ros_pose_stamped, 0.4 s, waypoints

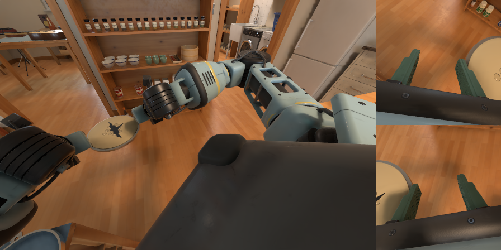R 540 -285 143, 71 -20 -67, -26 -97 1, 60. L 598 -46 141, 73 -13 -68, -19 -98 -2, 59. Base. Head -54 44. Camera 186 -68 455, 42 -59 -69, -81 -58 0
right_pose: {position: {x: 0.5399, y: -0.2848, z: 0.1426}, orientation: {x: 0.907, y: -0.116, z: 0.401, w: 0.056}}
right_gripper: {position: 0.0599}
left_pose: {position: {x: 0.5975, y: -0.0461, z: 0.1414}, orientation: {x: 0.911, y: -0.092, z: 0.402, w: 0.031}}
left_gripper: {position: 0.0590}
base: {forward: 0.0000, left: 0.0000, turn_left: 0.000}
head: {pan: -0.950, tilt: 0.764}

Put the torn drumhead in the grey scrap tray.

right_pose: {position: {x: 0.5410, y: -0.2754, z: 0.1440}, orientation: {x: 0.908, y: -0.109, z: 0.403, w: 0.043}}
right_gripper: {position: 0.0624}
left_pose: {position: {x: 0.5929, y: -0.0557, z: 0.1424}, orientation: {x: 0.910, y: -0.100, z: 0.401, w: 0.046}}
left_gripper: {position: 0.0616}
base: {forward: 0.0049, left: -0.0084, turn_left: -0.007}
